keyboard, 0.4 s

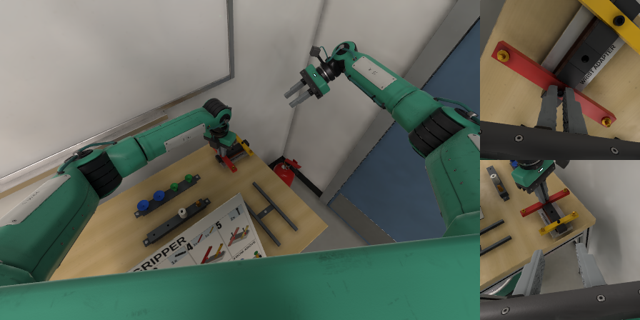R 180 512 621, -75 64 -19, -25 -1 97, 40. L -72 681 510, 0 100 0, 88 0 -48, 8. Base. Camera 741, 0 82 57, 100 0 0

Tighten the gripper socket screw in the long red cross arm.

L> w1 e51 x8
